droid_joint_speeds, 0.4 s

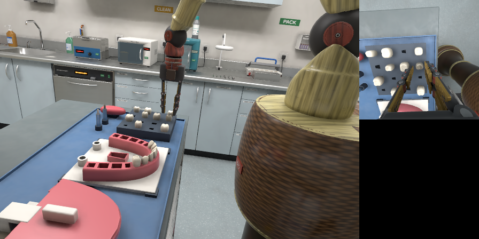R joints 38 17 40 98 1 26 -122, 424 -303 91, 0 1 -100, -99 12 0, 33. Torso joints 348. Base. Camera 415 565 404, -4 -92 -38, -100 0 10

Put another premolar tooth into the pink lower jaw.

[0.00, 0.00, 0.00, 0.00, 0.00, 0.00, -0.01, 0.75, 0.000, 0.000, 0.000, 0.000]
